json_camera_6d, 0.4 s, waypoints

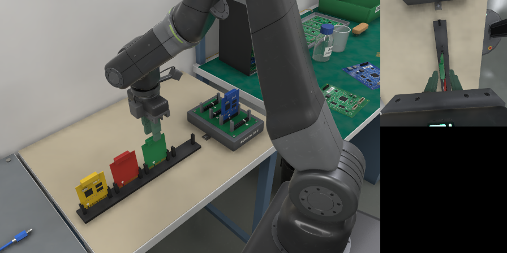R -99 16 916, 5 77 64, 66 46 -60, 28. Camera 733, -5 -77 -64
{"arm": {"position": [-0.099, 0.016, 0.916], "rotation": [0.748, -0.450, 0.488, 0.662, 0.455, -0.595], "gripper": 0.028}}

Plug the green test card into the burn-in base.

{"arm": {"position": [-0.097, 0.038, 0.935], "rotation": [0.748, -0.450, 0.488, 0.662, 0.456, -0.595], "gripper": 0.028}}
